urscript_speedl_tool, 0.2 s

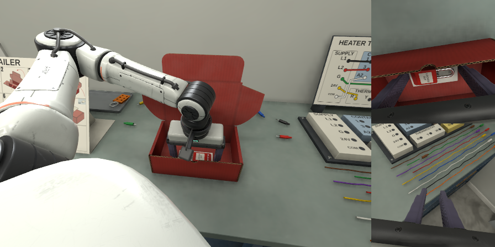R 430 257 85, 50 78 39, 62 0 -79, 30. L 30 423 358, 3 97 26, -99 0 13, 115. Base. Head 52 38. Camera 441, 0 62 79, 100 0 0

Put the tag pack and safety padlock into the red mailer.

speedl(in_tool([0.000, 0.000, 0.000, 0.00, 0.00, 0.00]), a=5) # right
rq_move(195) # right
speedl(in_tool([0.000, 0.000, 0.000, 0.00, 0.00, 0.00]), a=5) # left
rq_move(8) # left
set_base([0.000, 0.000, 0.00])
set_head([0.00, 0.00])
